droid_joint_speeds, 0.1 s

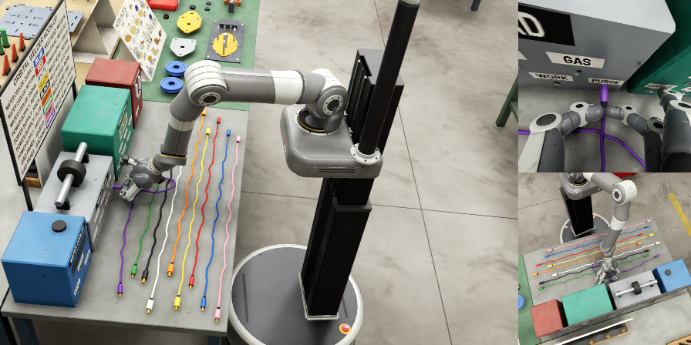R joints -20 70 -22 108 14 -36 119, 679 -68 36, 62 -21 -75, -16 -98 15, 1, tips 0 -14 158, 30 97 176, 0 10 161, -30 96 175. Torso joints 922. Base. Camera 465 1417 1490, -13 -73 -67, -99 8 9

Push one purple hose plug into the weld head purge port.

[-0.03, -0.11, 0.00, 0.19, 0.04, -0.10, 0.01, 0.96, 0.000, -0.131, 0.030, 0.000, 0.041, -0.021, 0.000, 0.189, 0.070, 0.000, 0.106, -0.071, 0.000, 0.004, 0.000, 0.00]
